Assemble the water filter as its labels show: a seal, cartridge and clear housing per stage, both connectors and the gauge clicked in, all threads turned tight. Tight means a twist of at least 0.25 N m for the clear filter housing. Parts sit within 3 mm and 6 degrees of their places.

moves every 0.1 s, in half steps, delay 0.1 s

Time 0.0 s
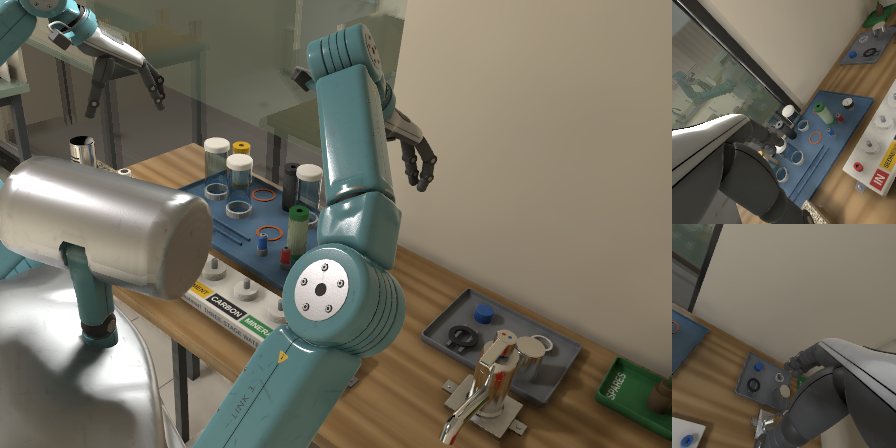C532 R525606438500600500583500556096t515488623i521606624m504606625e509596362 L418613500500600500417500445096t515512623i521394624m504394625e352616469

hold
R500498500 L500498500
R497490499e501498504 L497490499e499494503
R497480499e502494506 L497482499e497486505
R497472499e498486507 L497474497e495478504
R497466499e494480506 L497468499e494468502
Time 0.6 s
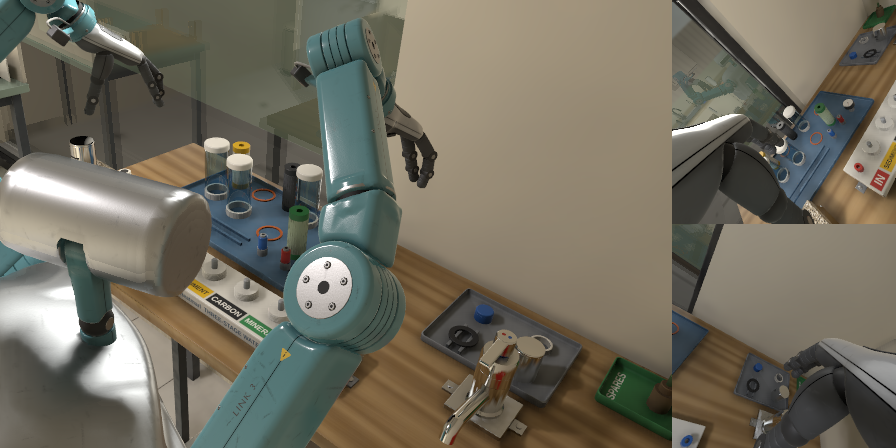C532 R525604437500600500583500556096t515488623i521606624m504606625e509596363 L418610500500600500417500445096t515512623i521394624m504394625e352614469

R497460499e489472506 L498460501e494460500
R497454499e485466505 L500454500502500499500e495452497
R499446498501500497500e478462509 L499446498e496446495
R500446500e472462511 L499446498e497444492
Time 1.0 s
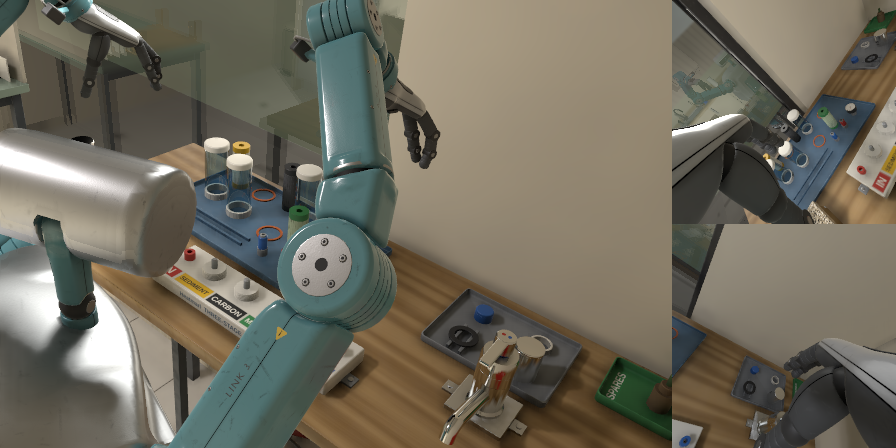C532 R524596437500600500583500556096t515488623i521606624m504606625e507590364 L417602500500600500417500445096t515512623i521394624m504394625e351606469

R500454500e476464510 L500454500e496450495
R501458502e477466508 L500458500499500498500e495454497
R500458500e479464507 L500458500e495454497
R500460500e480464504 L500460500e495456497
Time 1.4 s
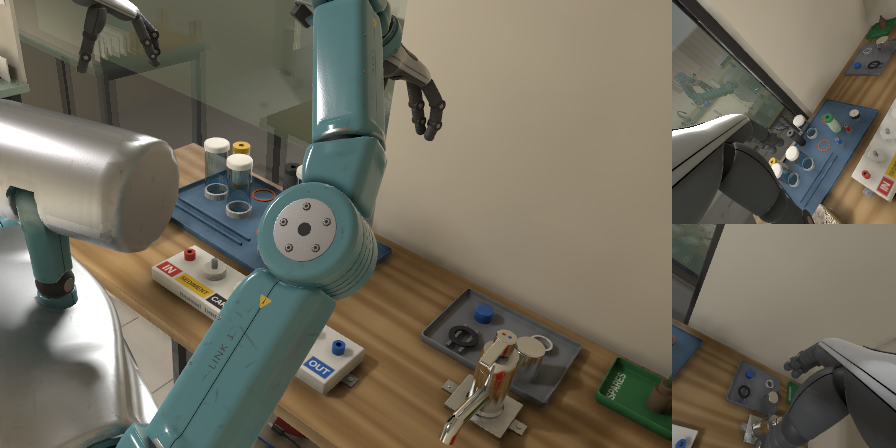C532 R524585437501600500583499556096t515488623i521606624m504606625e502582366 L417592500500600501417501445096t515512623i521394624m504394625e350595468

R500462500e482464504 L500462500e495456497
R501460502e475462508 L500460500e495454497
R501458502e475462506 L500460500e495454497
R500456500e469460508 L500456500e497452497
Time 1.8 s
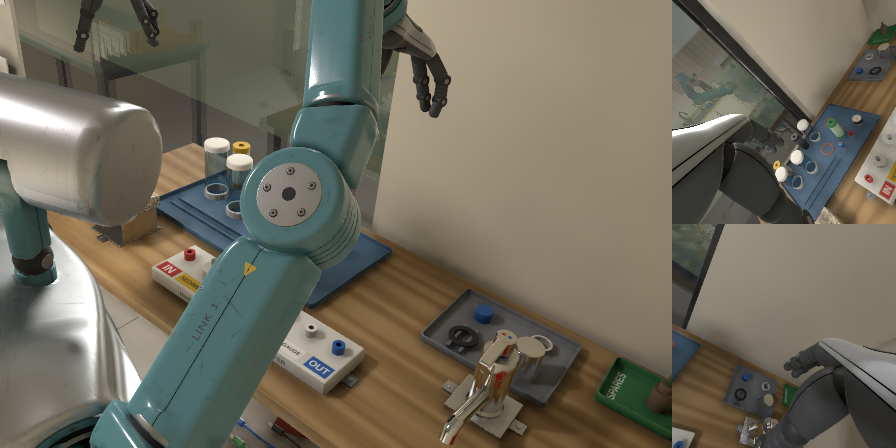C532 R524577437501600500583499556096t515488623i521606624m504606625e497574367 L417583500501600500417501445096t515512623i521394624m504394625e349585467

R500462500e475462506 L500462500e497454497
R500462500e473462507 L501462502e497456497
R501462502500500500500e466462511 L501462502e497456497
R501458502e453458516 L500460500e497454497
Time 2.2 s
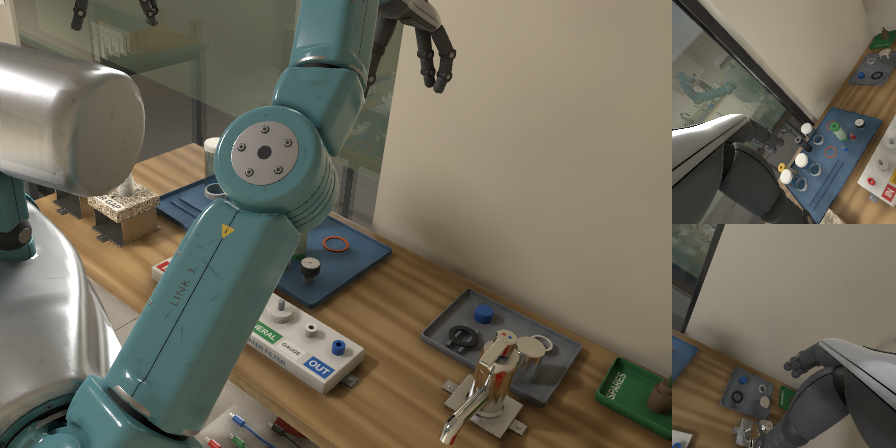C532 R524568437501600500583499556096t515488623i521606624m504606625e491566369 L417575500501600500417501445096t515512623i521394624m504394625e348575466

R501454502e452454514 L500458500e497452497
R497452499e465452503 L500456500500500500500e497450497
R494448496e482452496 L500454500e499448496
R491440492499500498500e485450492 L502450499e501446496
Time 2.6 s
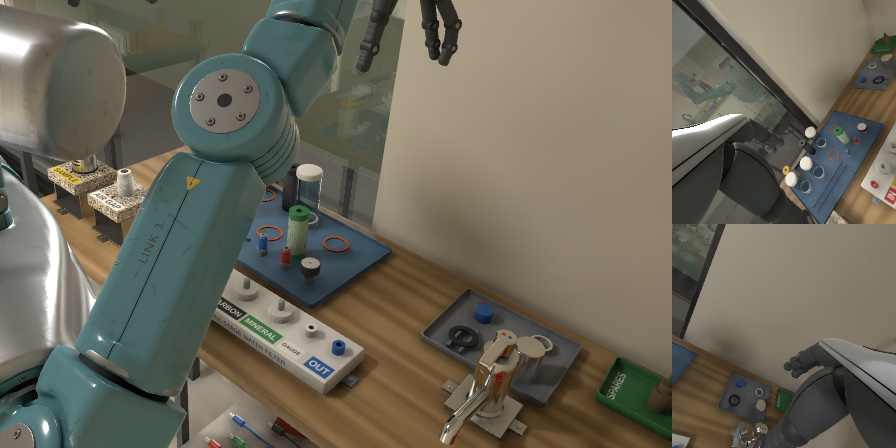C532 R524559437501600501583499556096t515488623i521606624m504606625e482557371 L417566500501600500417501445096t515512623i521394624m504394625e348565466

R489436491501500497500e484448490 L503452501e501448497
R485434492e484448490 L501452502e499448498
R485438494499500498500e487448492 L501456502500500500500e499450498
R487440494499502498500e487450492 L500456500e499450498
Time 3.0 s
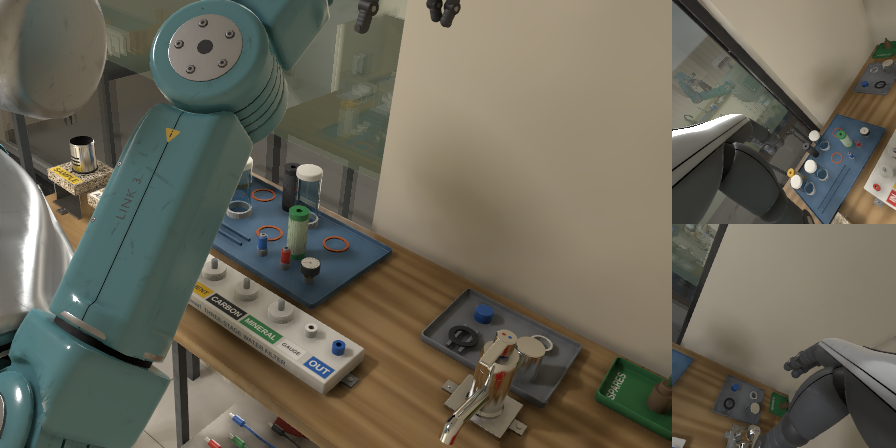C532 R522546435503600502583496556096t515488623i521606624m504606625e479546369 L418556500501600500417501445096t515512623i521394624m504394625e347554465

R489438493499502498500e487448492 L502454499e499450498
R487436494499500498500e489448491 L502452499e499450498
R487438494499500498500e489448491 L501452502e501450497
R489440493500500500500e489448491 L501454502e499450498
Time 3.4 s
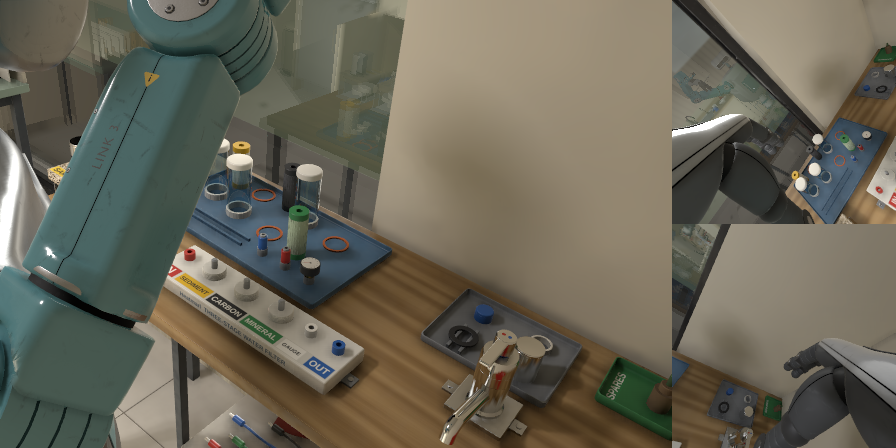C532 R519533433506600503583494556096t515488623i521606624m504606625e476535367 L418546500500600500417500445096t515512623i521394624m504394625e347543464

R492444494500500500500e489450493 L501458502e500454500
R492452496e492454496 L502464499e497458503
R493464498e497462497 L502472499e497466503
R496474499500500500500e497474499 L501480502500500500500e499478503
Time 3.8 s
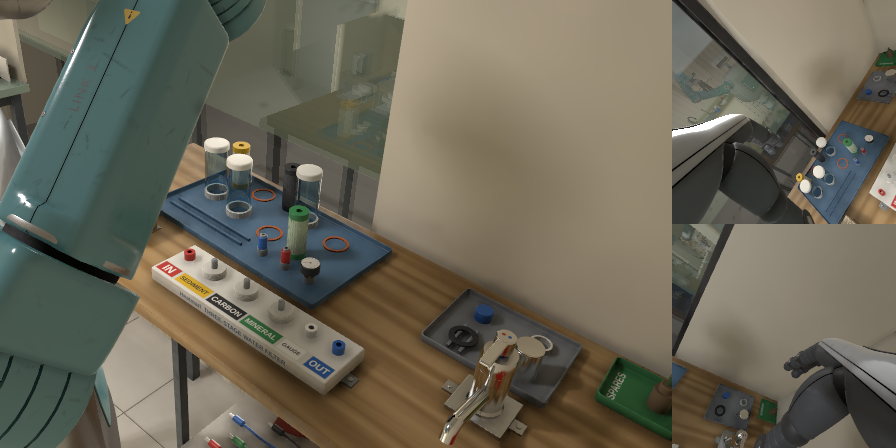C532 R517522432506600504583493556096t515488623i521606624m504606625e474524366 L418537500500600500417500445096t515512623i521394624m504394625e347534465

R499486498e499488498 L501488502e503488503
hold
hold
L500498500
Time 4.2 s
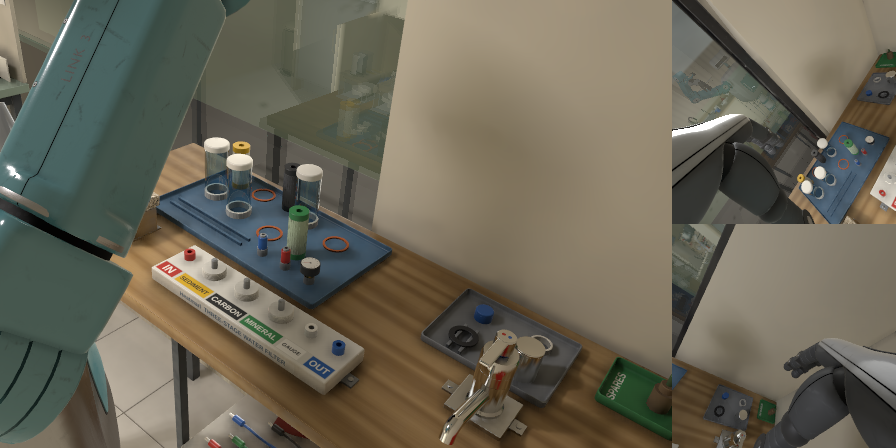C532 R516519432506600504583493556096t515488623i521606624m504606625e474521366 L418534500500600500417500445096t515512623i521394624m504394625e346531465

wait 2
R500498500
hold
Li501500500
Li502500500m501500500
Lm502500500
Li502500500
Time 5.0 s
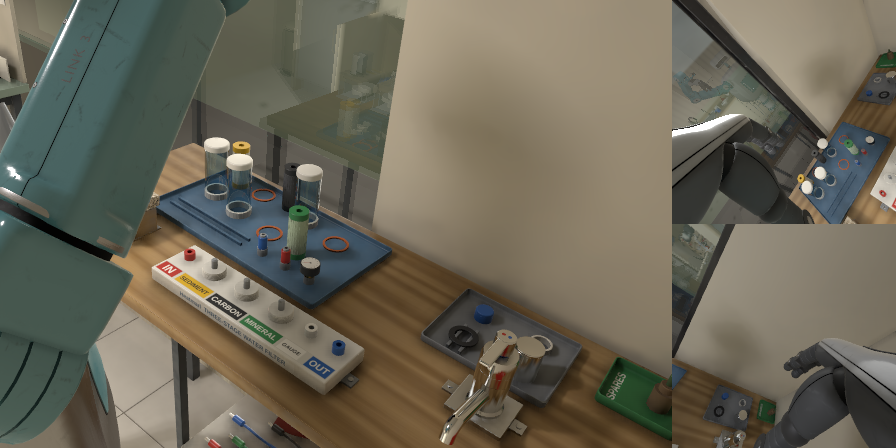C532 R516518432506600504583492556096t515488623i521606624m504606625e474520366 L418534500500600500417500445096t515512623i523395624m505394625e346531465

hold
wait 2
R494506483496500506500e549502477 L508522499t500499500i500503501m500501500
R490512463492500513500e577502460 L517544501500498500500t500494501i500510501m500507500
R492516450e592502442 L525556500t500489501i500514501m500512500
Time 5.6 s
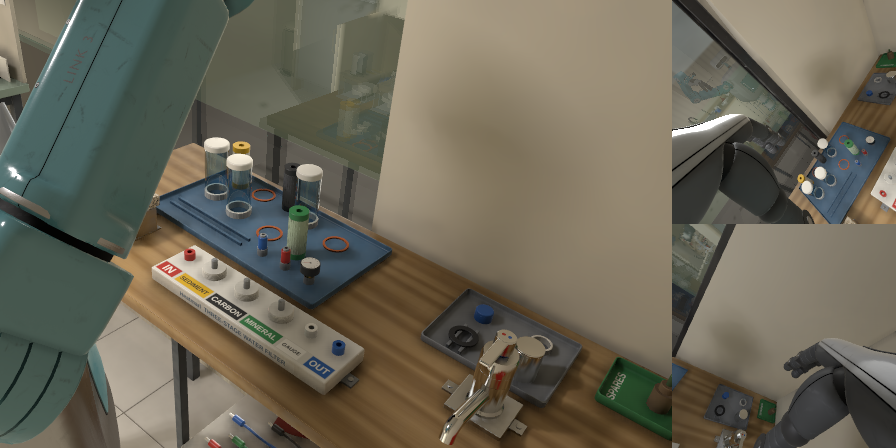C532 R515519431505600503583494556096t515488623i521606624m504606625e477521364 L419536501500600500417501444096t515512623i524395625m506394625e346531466

R489518449497500505500e584506436 L525556500500498500500t500485501i500512500m500512500
R487520449e569506435 L521554499500496500500t500487500i500510499m500512500
R486520446e556500433 L521558499t500489500i500504500m500512500
R487528429e557498412 L530576501500496500500t500494500i500505500m500505500
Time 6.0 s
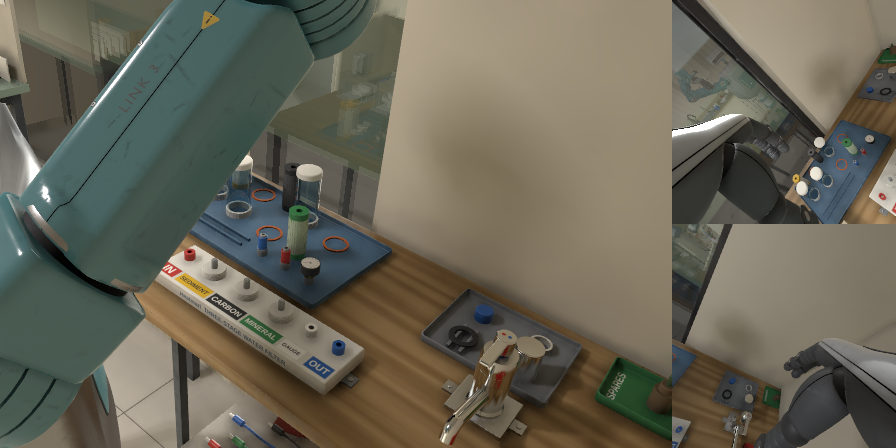C532 R513522420501600501583499556096t515488623i521606624m504606625e495522351 L424547501500600500418500443073t515497624i524411625m506408625e345537469

R487536411e550494391 L539596502498496501500t500496500m500505500
R491540402e538492380 L542606501498496501500t500485499i499509500m500505499
R495542403e523494379 L542606501500496500500t500499500i500501500m500502500
R502544405e513500382 L542604501502496499500
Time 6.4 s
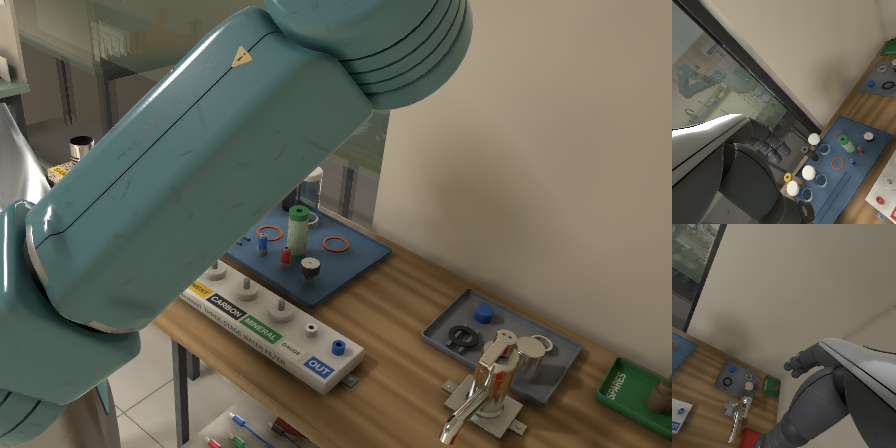C532 R511529403501600501583499556096t515488623i521606624m504606625e505521330 L431566501500600499420499441057t515488624i524417625m506416625e345545473

R511546406e515516394 L542606501500494500500
R520546409e522532406 L542606501500494500500
R532548413e524544414 L542606501500496500500
R542550418498502501500e520552420 L543606503500496500500
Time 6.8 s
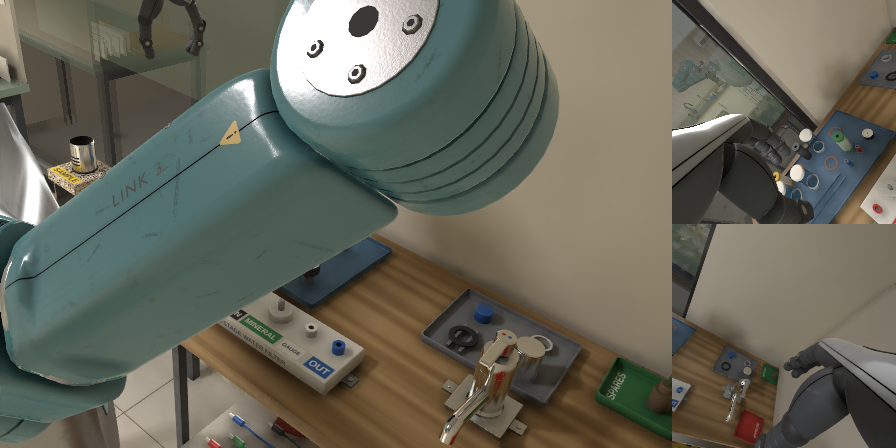C532 R513539383501600500583499556096t515488623i521606624m504606625e509524306 L440588501499600500422499437059t515490624i524416625m506416625e349548477

R551550424e515556423 L543604503500494500500
R559548430 L543604503
R568548437 L543604503501496497500
R573548446 L543604503501494497500
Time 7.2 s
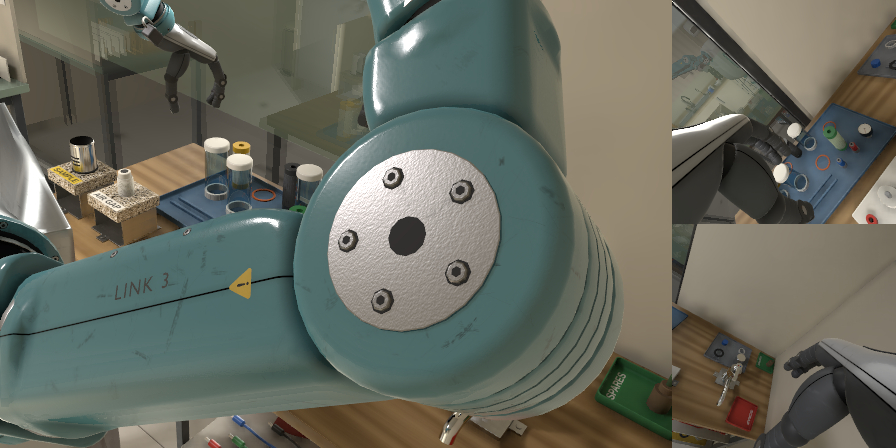C532 R523549367500600500583500555096t515488623i521606624m504606625e513536290 L449610501499600499424499435059t515490624i524416625m506416625e359546482

R573542455 L543604503
R561532467 L544602504502496499500
R544522479 L541596503502496499500
R520510491 L532578502499496498500
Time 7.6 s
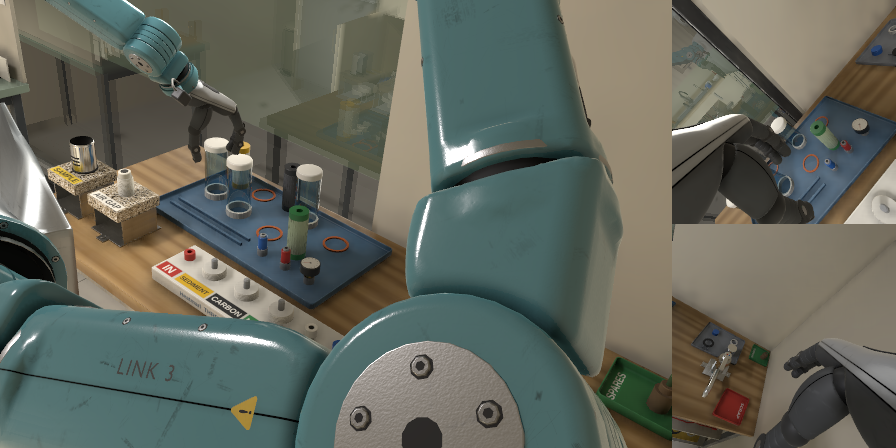C532 R537558357500600500583500555096t515488623i521606624m504606625e514546281 L457633501499600500426499433059t515490624i524416625m506416625e376548487

R506502498 L524554503
L513526502501498497500
hold
hold
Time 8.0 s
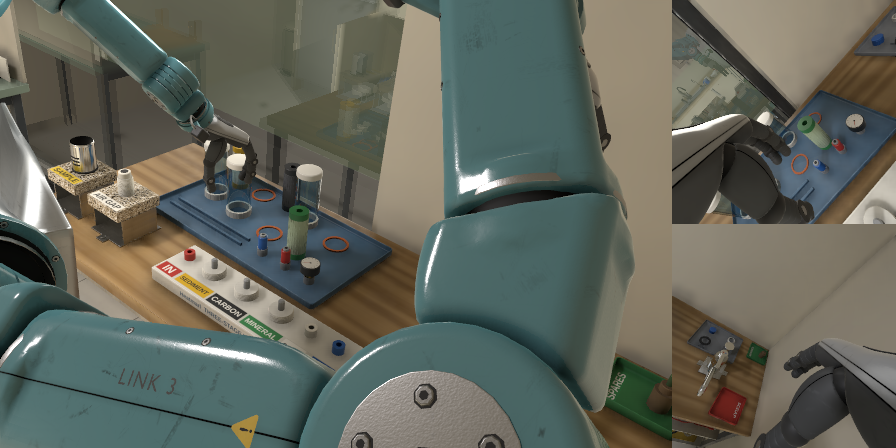C532 R540560356500600500583500555096t515488623i521606624m504606625e514548280 L463645502500600499427499431059t515490624i524416625m506416625e386554489

hold
hold
hold
L499498503
hold
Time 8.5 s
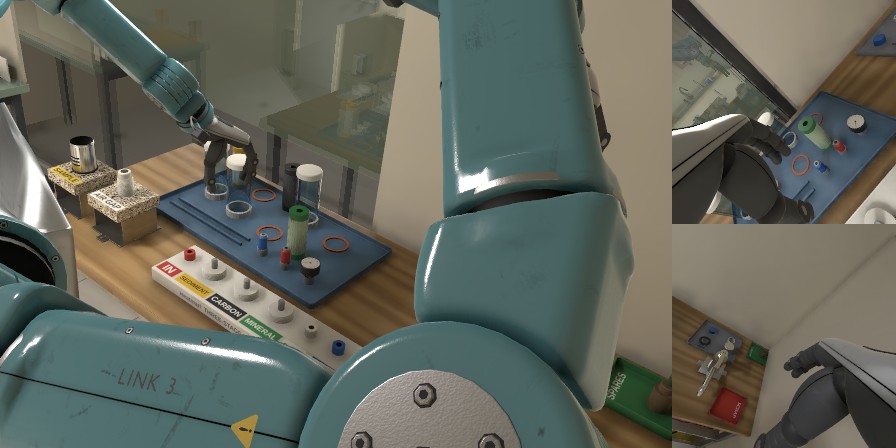C532 R540560356500600500583500555096t515488623i521606624m504606625e514548280 L463645502500600500428500431059t515490624i524416625m506416625e386554489

hold
hold
B500503496
B499512486
B498523472
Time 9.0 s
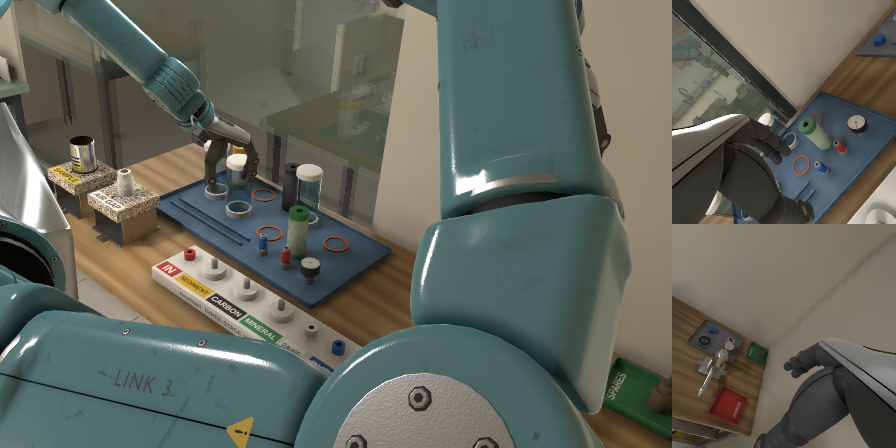C532 R540560356500600500584500555096t515488623i521606624m504606625e513548280 L463645502500600500427500431059t515490624i524416625m506416625e386554490

R496498506 B498535458
B498545447
B498552438
B498556431
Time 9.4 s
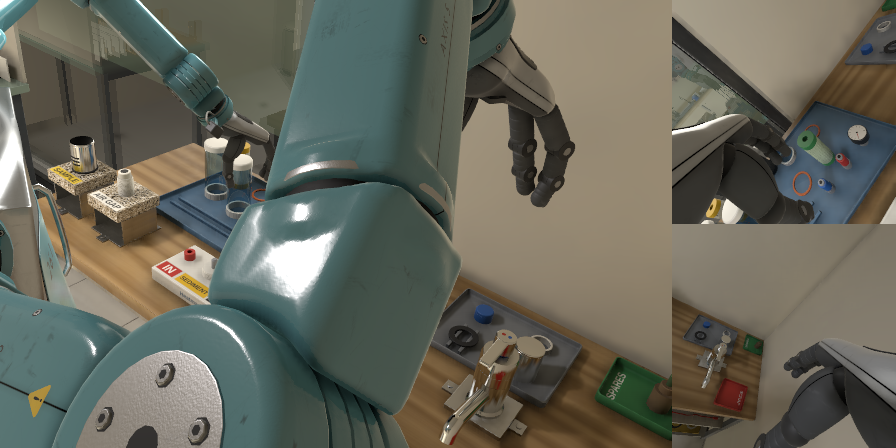C532 R528560352500600500591500542096t515488623i521606624m504606625e495548280 L472645507500600500418500442059t515490624i524416625m506416625e393554503

B498559428
B498560427
B499558430
B499554435
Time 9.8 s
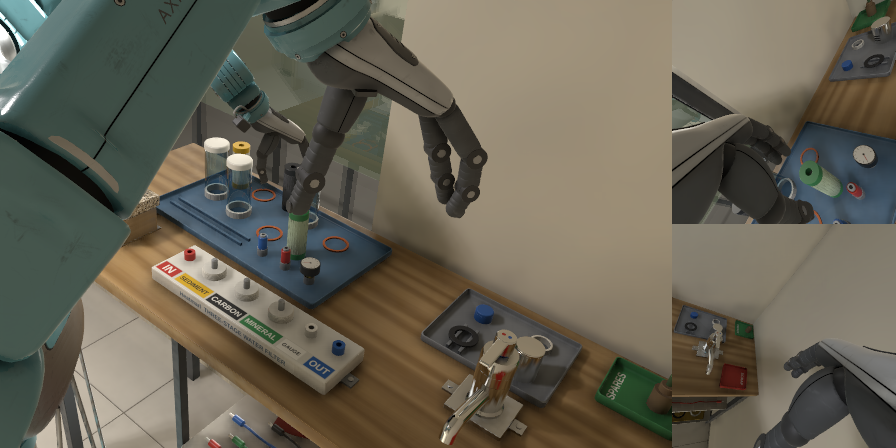C532 R509559348500600500598500522096t515488623i521606624m504606625e461548285 L489645512500600500408500462059t515490624i524416625m506416625e410554525

B498547443
B498539453
B498529465
B499517478
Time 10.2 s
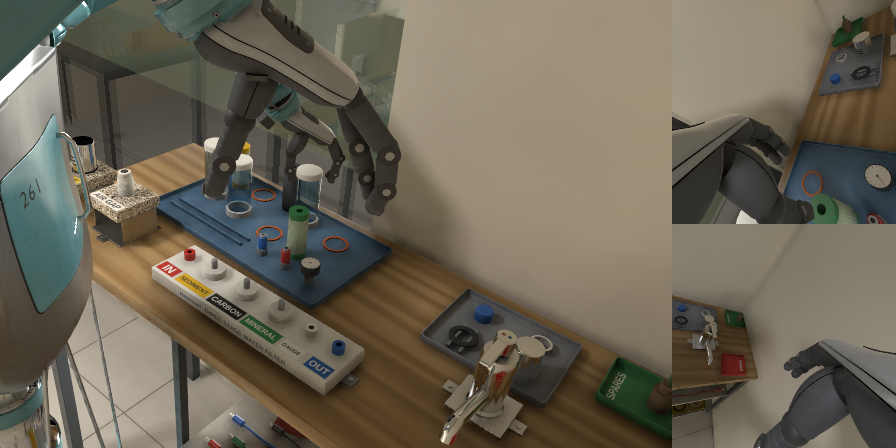C532 R495559349500600500600500505096t515488623i521606624m504606625e435548295 L501645514500600500403500477059t515490624i524416625m506416625e427554541

hold
hold
hold
L500500500
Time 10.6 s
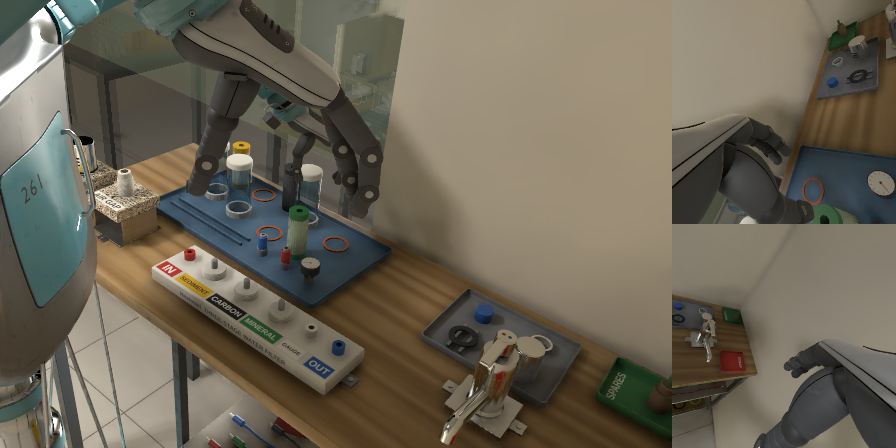C532 R493560348500600500600500503096t515488623i521606624m504606625e430548298 L504645513500600500402500480059t515490624i524416625m506416625e431554543

hold
hold
hold
hold
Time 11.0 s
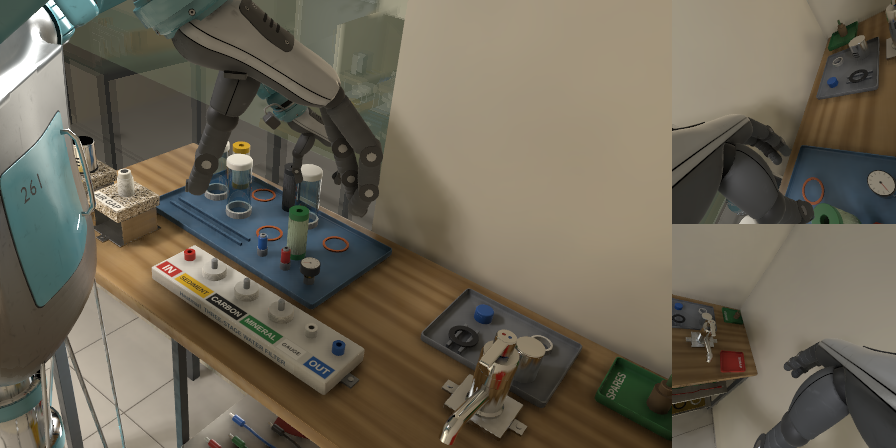C532 R493560349500600500600500503096t515488623i521606624m504606625e430548298 L504645513500600500402500480059t515490624i524416625m506416625e431554543

hold
hold
hold
E501510
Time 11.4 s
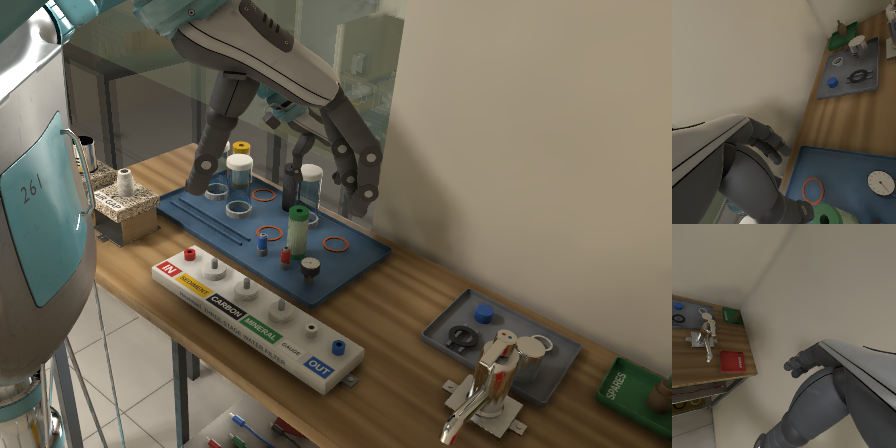C532 R493560349500600500600500503096t515488623i521606624m504606625e430548298 L504645513500600500402500480059t515490624i524416625m506416625e431554543

E504535
E507566
E509588
E509590
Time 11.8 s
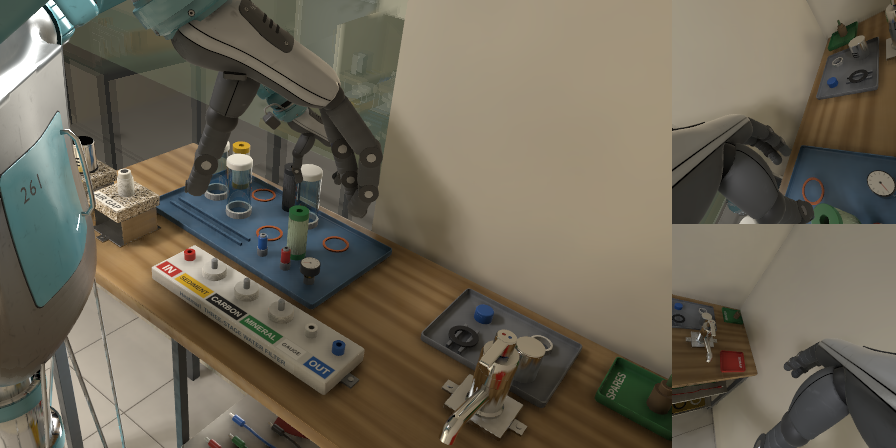C532 R493560349500600500600500503096t515488623i521606624m504606625e430548298 L504645513500600500402500480059t515490624i524416625m506416625e431554543

E507569
hold
hold
hold
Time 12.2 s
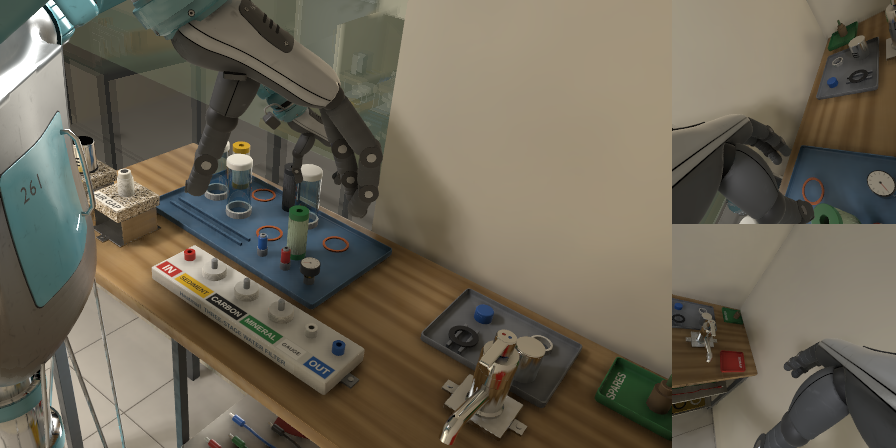C532 R493560349500600500600500503096t515488623i521606624m504606625e430548298 L504645513500600500402500480059t515490624i524416625m506416625e431554543

hold
hold
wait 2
L515490516
L530478536
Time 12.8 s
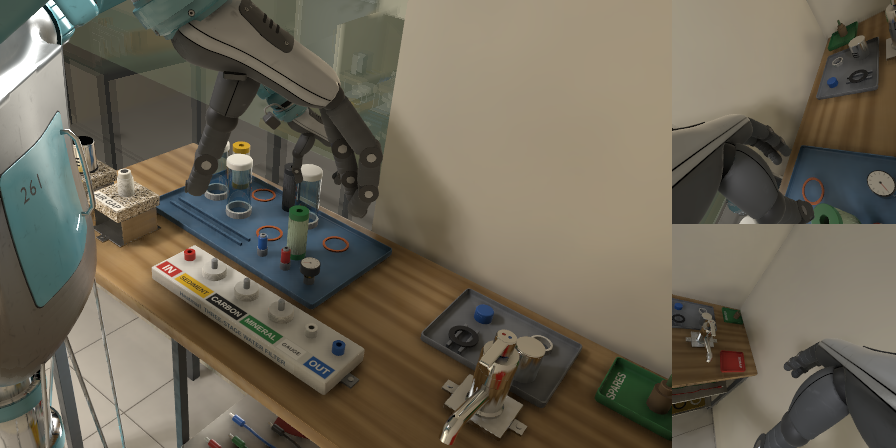C532 R493560349500600500600500503096t515488623i521606624m504606625e430548298 L504645514500600500402500480059t515490624i524416625m506416625e431554543

L546466556
L555460564
L549462556
L536472541
